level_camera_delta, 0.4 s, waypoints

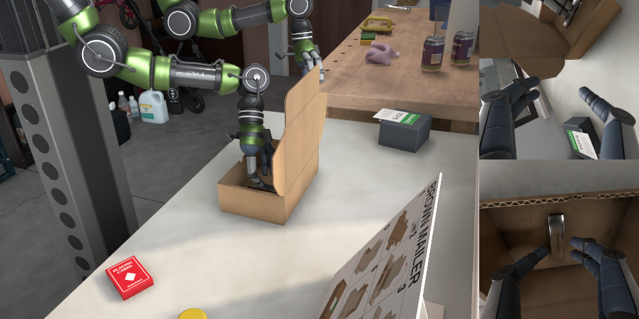R 17 556 897, 19 98 2, 42 -10 90, 33, tips 0 -26 145, 12 24 147, -12 24 147. L 171 407 1109, 11 61 -78, -8 79 61, 60, tips 0 39 146, 12 -38 147, -12 -38 147. Base. Camera 607, -4 49 87, 100 8 0

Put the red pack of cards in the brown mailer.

R480430480500500500528t500483500i500517500m500517500 L500500500500500500499t500500500i500500500m500500500 B500500500
